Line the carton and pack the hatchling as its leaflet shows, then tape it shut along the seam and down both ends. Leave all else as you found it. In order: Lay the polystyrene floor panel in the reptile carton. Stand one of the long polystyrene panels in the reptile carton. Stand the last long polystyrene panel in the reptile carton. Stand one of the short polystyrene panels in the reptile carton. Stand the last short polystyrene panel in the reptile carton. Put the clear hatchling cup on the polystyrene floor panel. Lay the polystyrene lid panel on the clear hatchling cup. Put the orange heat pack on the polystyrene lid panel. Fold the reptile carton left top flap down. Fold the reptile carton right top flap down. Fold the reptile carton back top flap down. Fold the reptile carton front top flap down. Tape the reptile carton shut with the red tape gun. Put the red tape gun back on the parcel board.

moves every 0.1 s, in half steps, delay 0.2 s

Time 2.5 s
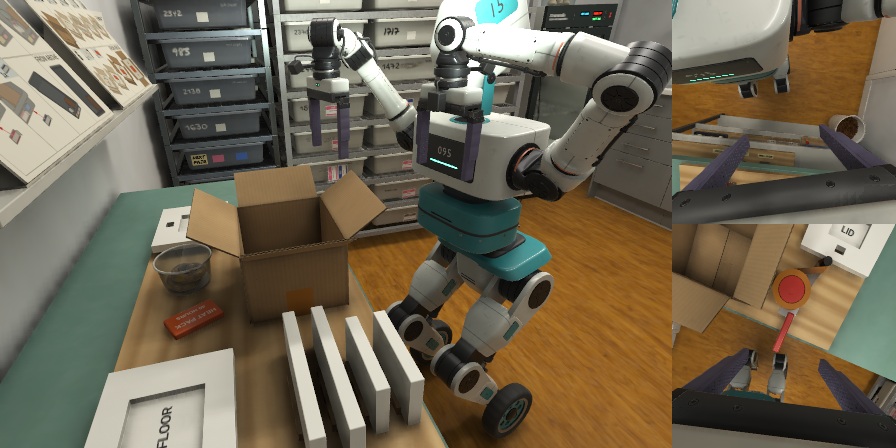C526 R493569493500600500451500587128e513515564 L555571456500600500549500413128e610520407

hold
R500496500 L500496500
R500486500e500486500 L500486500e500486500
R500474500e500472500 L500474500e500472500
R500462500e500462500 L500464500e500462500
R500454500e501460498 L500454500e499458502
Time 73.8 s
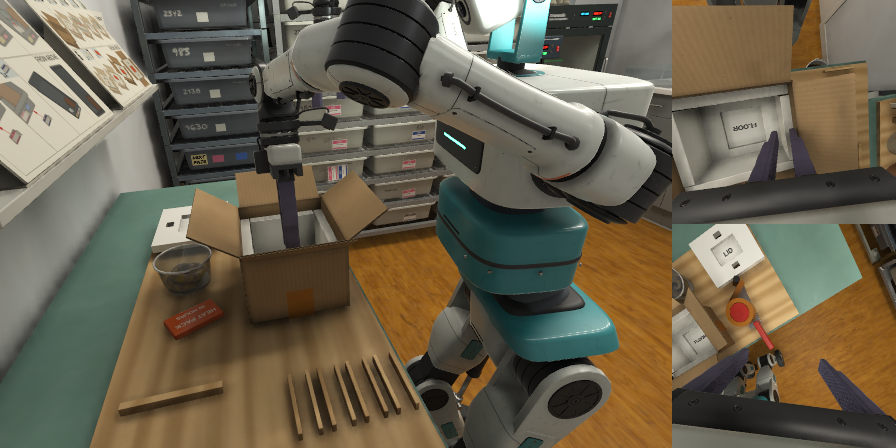C526 R494542508500600500542500591128e564485532 L476580400505598480524479405006e509502348

L512434479505474504500
L512456470507468504500
L513476468509464505500
L515486469509462505500
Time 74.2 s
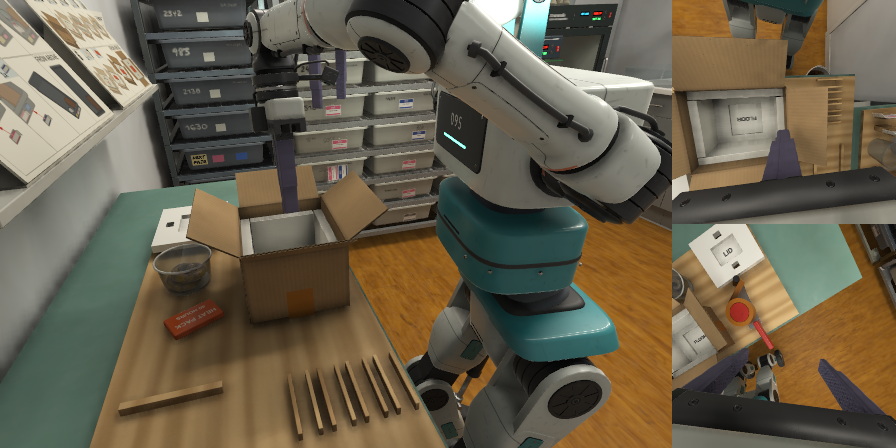C526 R494542508500600500542500591128e564485532 L479565396505599484539484409000e515495343

L515490469507464504500
L514492471507464504500
L514494471507464504500e530488455
L513494468507464504500e534488457
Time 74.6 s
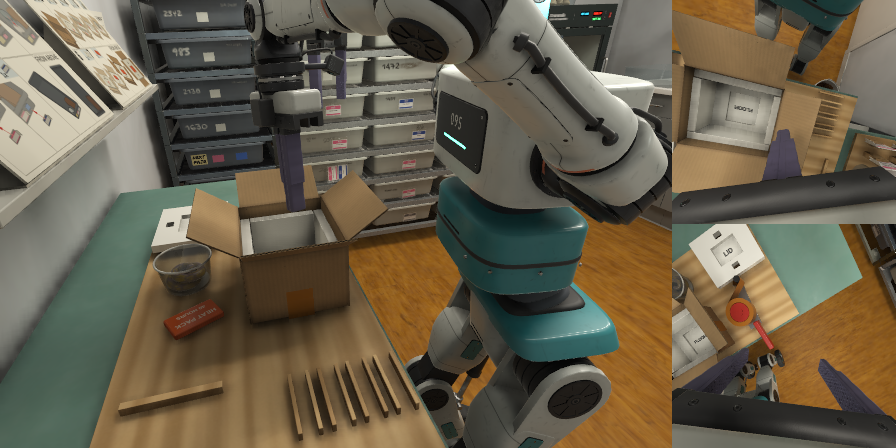C526 R494542508500600500542500591128e564485533 L482562390504600492564491423000e520493332

L513492468508464507500
L512494472507466504500
L510494476505472504500
L506498487504484501500
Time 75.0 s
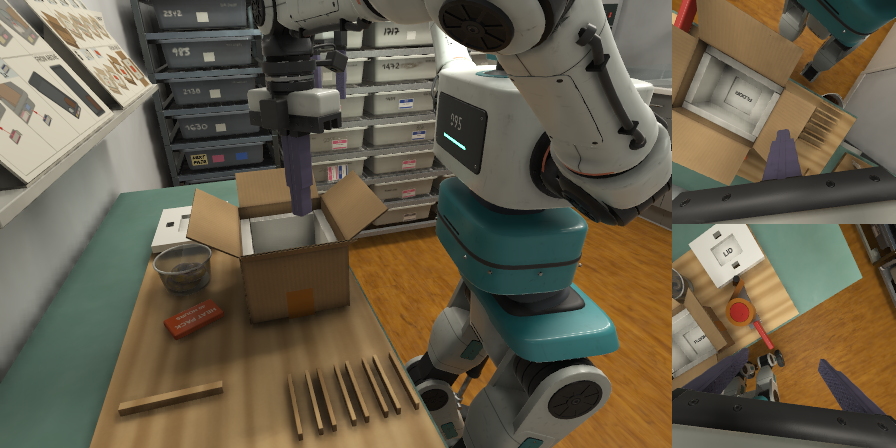C526 R494542508500600500542500591128e564485532 L485561383501600499582499443000e527491322

hold
hold
hold
B500500503
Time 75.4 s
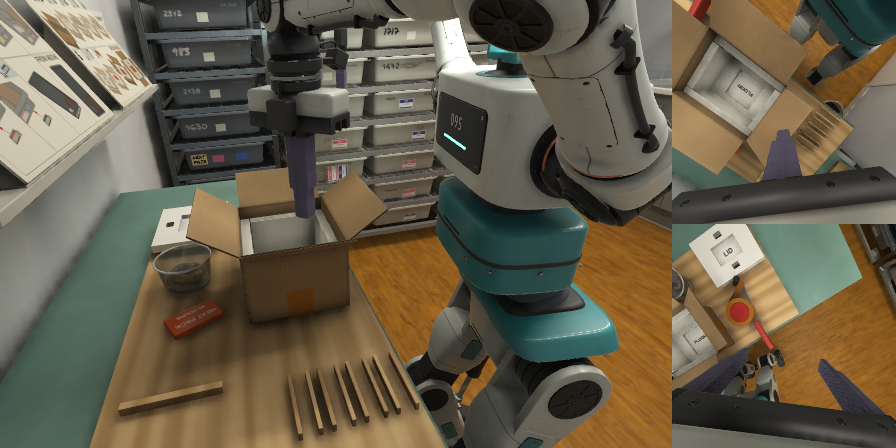C526 R494542508500600500542500591128e564485532 L485560381500600500586500449000e529491320

B500500510
B500500521
L499500497 B500500532
R499500497 B500500542
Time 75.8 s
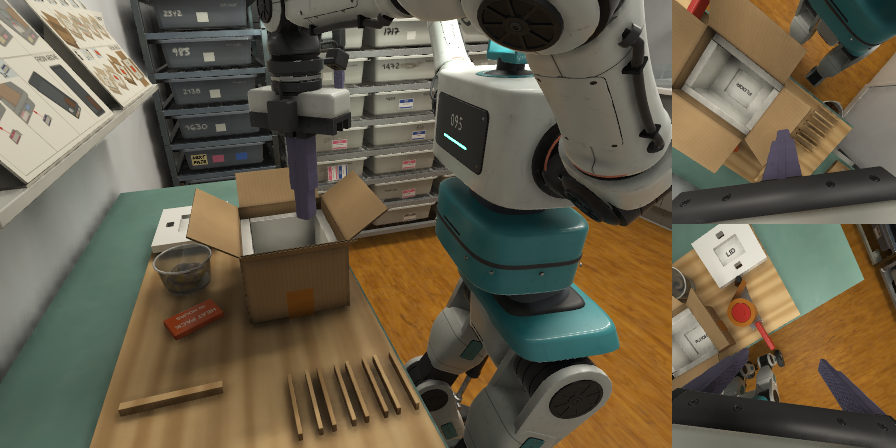C526 R491542505500600500540500592128e561485532 L487560378500600500588500452000e532491318

L501500498 B500500551
L501500498 B500500559
L501500498 B500500566
R499500497 B500500571
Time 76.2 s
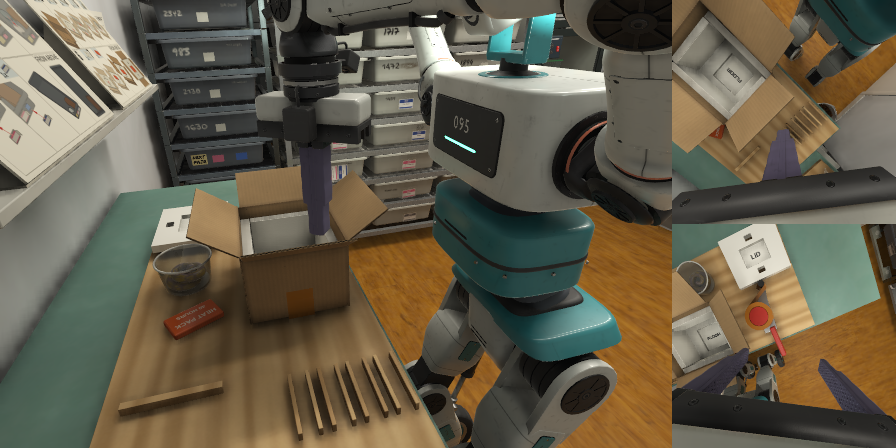C526 R479542490500600500525500597128e544485527 L494560364500600500594500465000e547491311

B500500575
B500500577
B500500578
L502500501 B500500577
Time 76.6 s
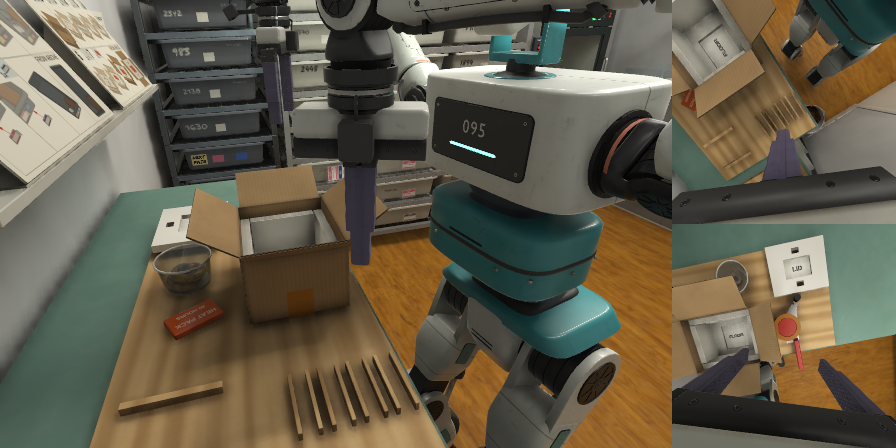C526 R465542464500600500503500600128e520485514 L508560344500600500599500487000e573491305

B500500574
B500500569
B500500564
B500500557
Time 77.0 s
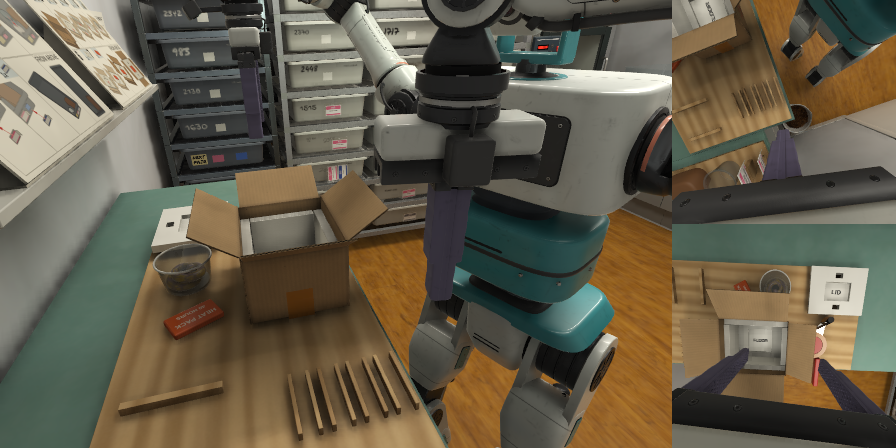C526 R458542436500600500480500598128e500485497 L527560329500600500599500510000e598491306

R499500502 B500500549
B500500540
R499500502 B500500530
L497500501 B500500519
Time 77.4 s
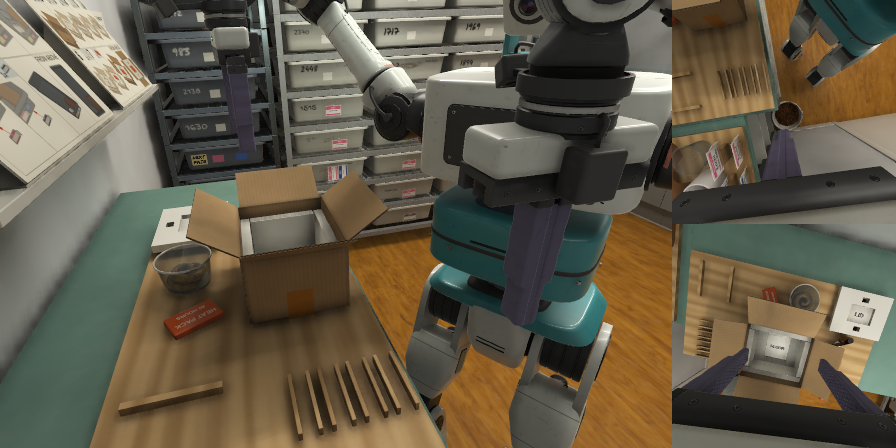C526 R457542416500600500465500594128e488485483 L541560321500600500597500525000e615491309

R499500502 B500500508
hold
R499500502
hold
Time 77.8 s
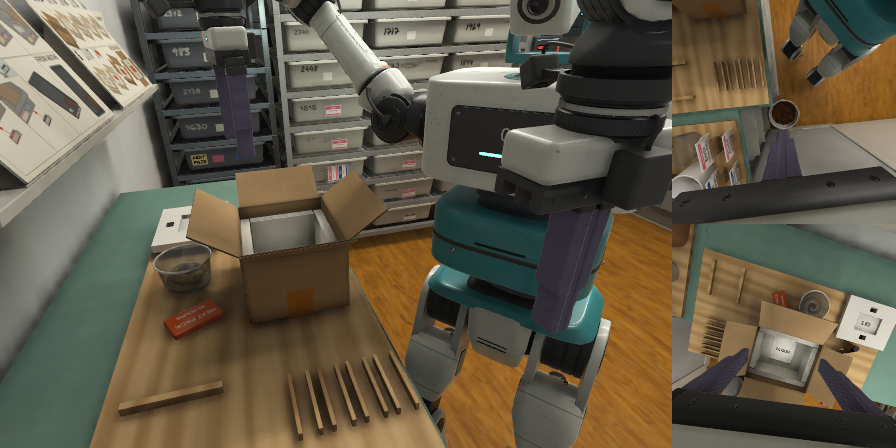C526 R457542412500600500462500593128e486485480 L544560320500600500596500529000e619491310

hold
R475516506500502500500
R445532513500506500500
R426544517500508500500
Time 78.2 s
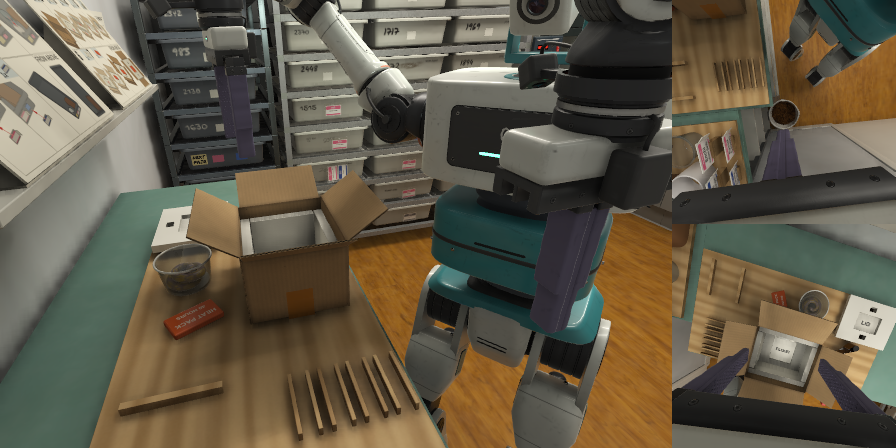C526 R455543412500600500463500593128e485486481 L544560320500600500596500529000e619491310

R420548519500508500500
R420548519500508500500
R420550519500508500500
R420554519501508503500e474520485
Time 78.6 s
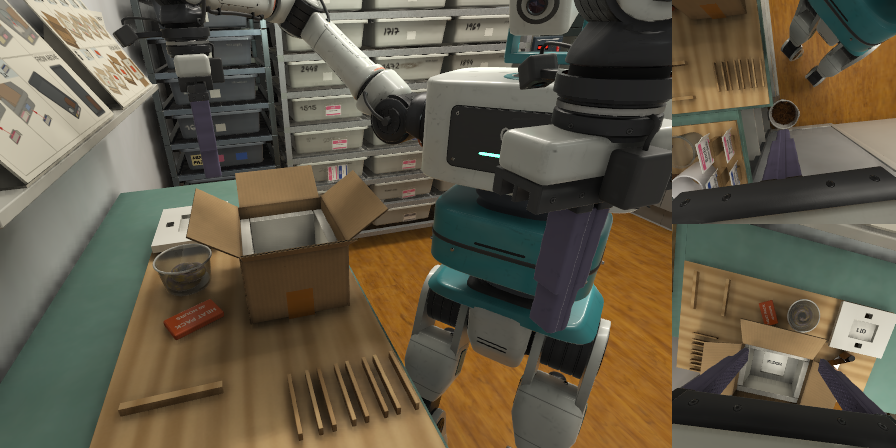C526 R438553416501600500468500595128e478492479 L544560320500600500596500529000e619491310

R422558518501508503500e474520483
R436568514499506502500e472526488
R452580511499506502500
R470590507
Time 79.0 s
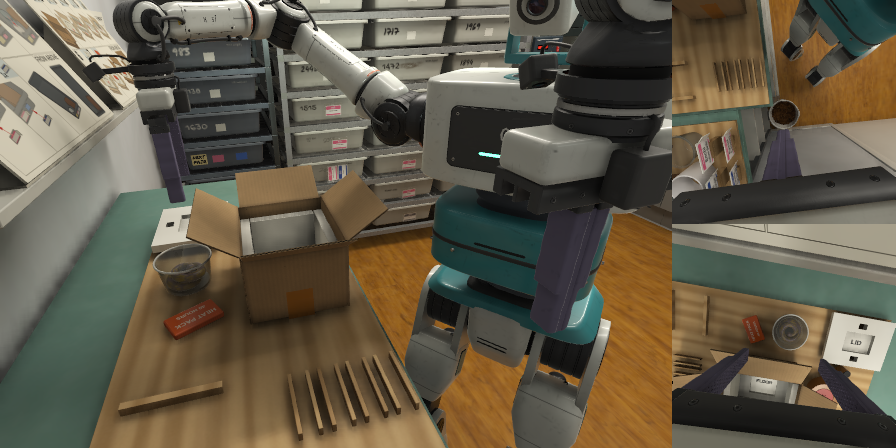C526 R422566420501600500474500596128e472498476 L544560320500600500596500529000e619491310

R487592502
R498582499
R500562500
R500534500
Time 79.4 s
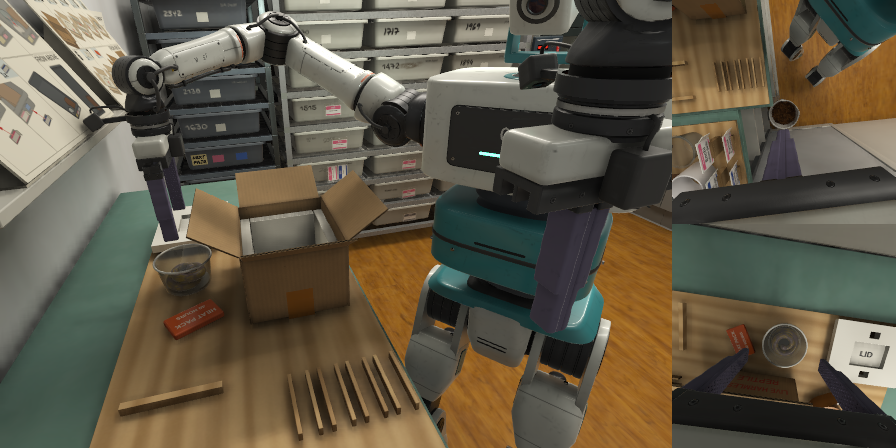C526 R418586421500600500475500597128e467505476 L544560320500600500596500529000e619491310

R500510500
hold
hold
hold
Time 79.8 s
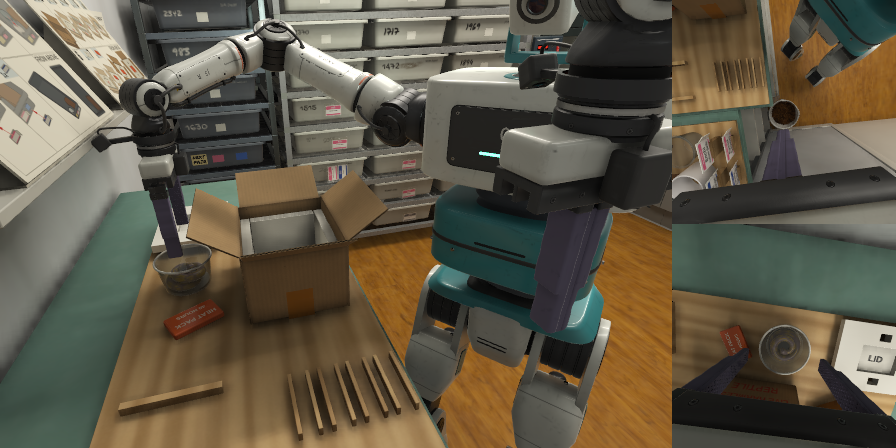C526 R418590421500600500475500597128e466506476 L544560320500600500596500529000e619491310

R496524501
R494546500
R496556501
R497552501
R500542500
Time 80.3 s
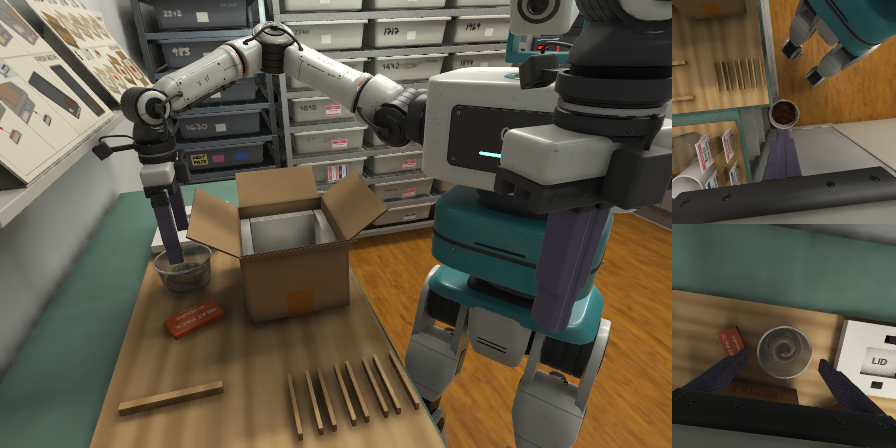C526 R417597421500600500475500597128e464509475 L544560320500600500596500529000e619491310

R500530500
R500516500
hold
hold
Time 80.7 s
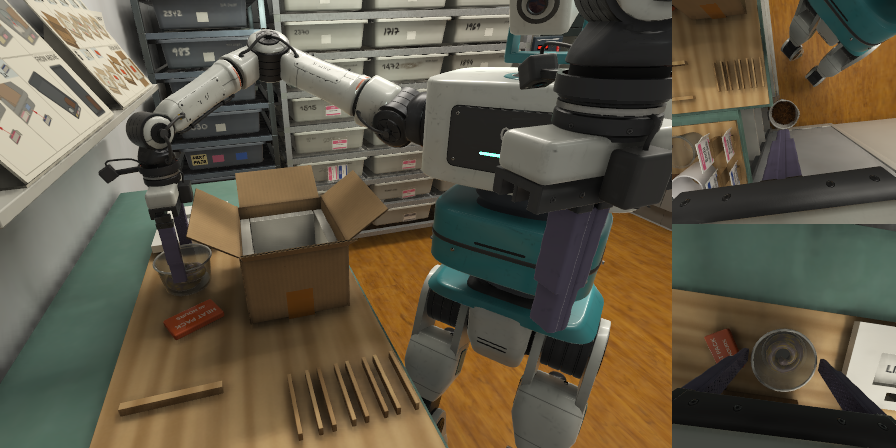C526 R417605422500600500475500597128e463512475 L544560320500600500596500529000e619491310

R500498500500500500478
hold
hold
hold
hold
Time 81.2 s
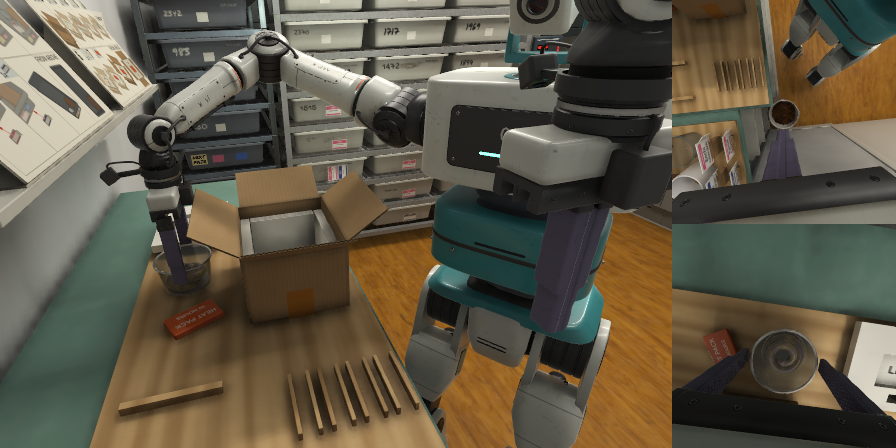C526 R417605422500600500475500597125e463512475 L544560320500600500596500529000e619491310

hold
hold
R500500500500500500494
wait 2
R494480498
R487458495
R471436492
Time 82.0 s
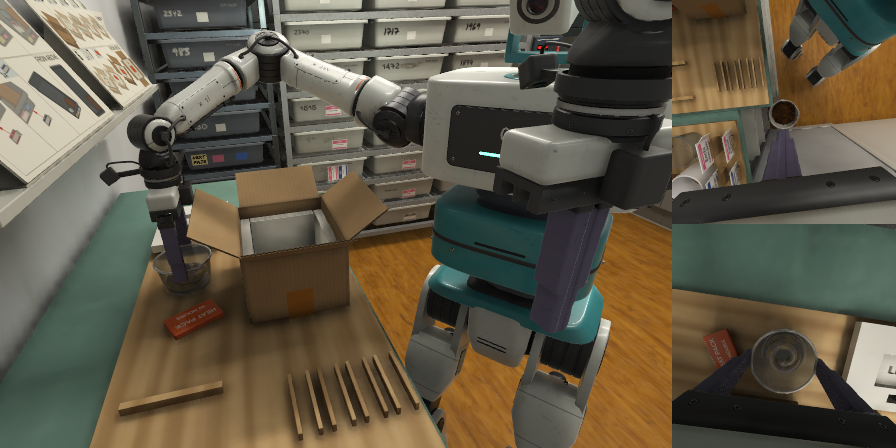C526 R417605422500600500475500597111e463511475 L544560320500600500596500529000e619491310

R461424491
R471412492
R487404495
R496398499
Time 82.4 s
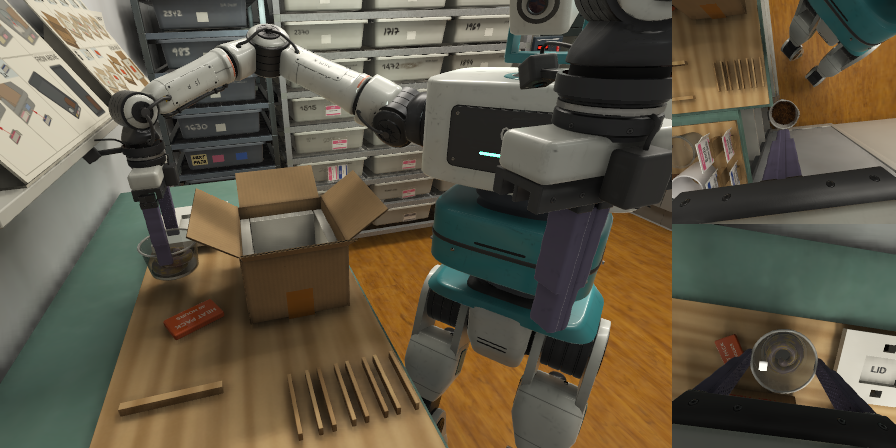C526 R410590420500600500475500597111e464506471 L544560320500600500596500529000e619491310

R500396500
R504398501
R511404499
R536420500
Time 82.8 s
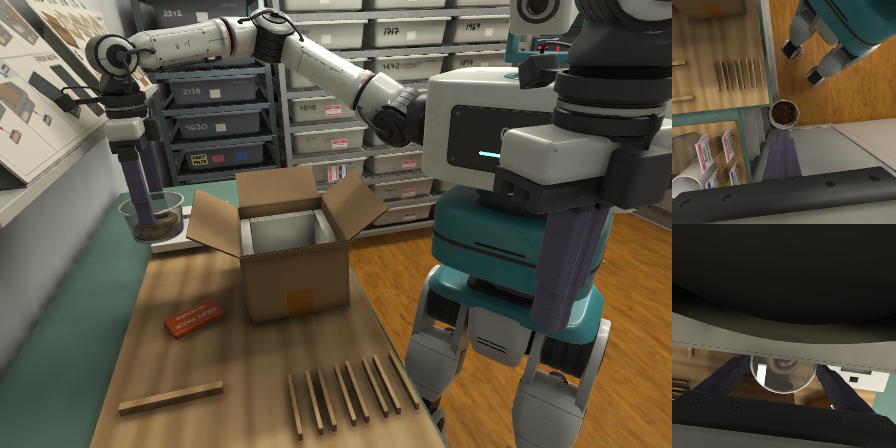C526 R410568420500600500475500597111e467499469 L544560320500600500596500529000e619491310

R565440501
R588470503e539480547
R599492502
R603504502
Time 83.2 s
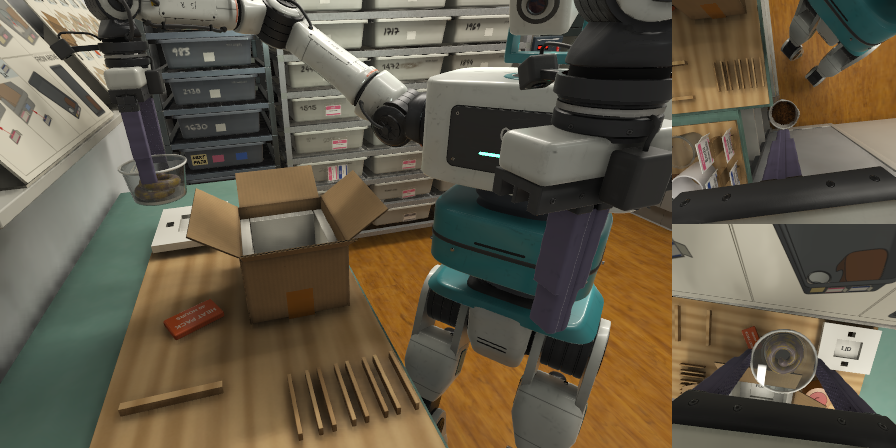C526 R420552420499600500475500597111e474493474 L544560320500600500596500529000e619491310

R603506502
R603506502
R603506502
R601506501501502498500e532496530
